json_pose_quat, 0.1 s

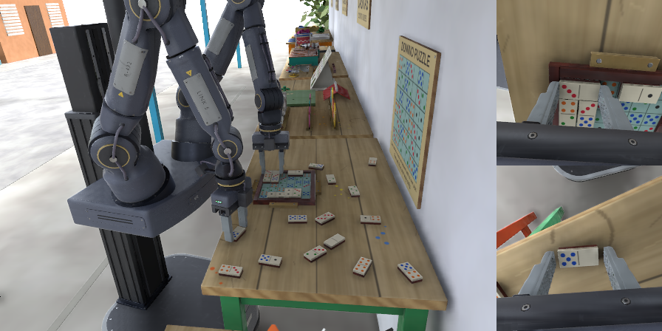R 328 -159 19, 0 0 -100, 14 99 0, 57. L 318 166 29, 2 -9 -100, 98 19 0, 46. Base. Camera 660 -826 518, -36 84 -41, 93 36 -8
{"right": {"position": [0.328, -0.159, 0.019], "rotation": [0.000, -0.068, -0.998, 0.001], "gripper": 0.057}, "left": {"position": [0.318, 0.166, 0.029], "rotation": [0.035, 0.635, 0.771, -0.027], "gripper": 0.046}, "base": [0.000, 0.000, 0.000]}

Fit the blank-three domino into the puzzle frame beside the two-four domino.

{"right": {"position": [0.329, -0.159, 0.019], "rotation": [0.001, -0.068, -0.998, 0.000], "gripper": 0.017}, "left": {"gripper": 0.061}}
